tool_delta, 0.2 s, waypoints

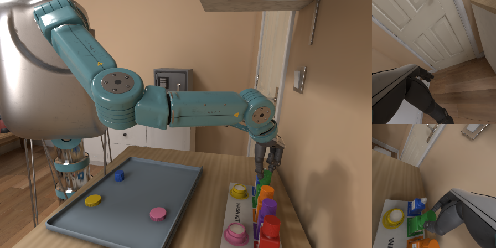R 226 292 537, 0 100 0, 82 0 57, 14, tips 16 27 124, 16 66 125, 6 45 63. L -276 376 1274, 0 100 0, -93 0 -38, 96, tips 15 12 123, 21 -106 124, 4 -106 125. Base. Camera 419, 1 28 96, 100 -2 0

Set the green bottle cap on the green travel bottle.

R500500506500500501486t501517495i502484495m500500500 L500500500 B500500500
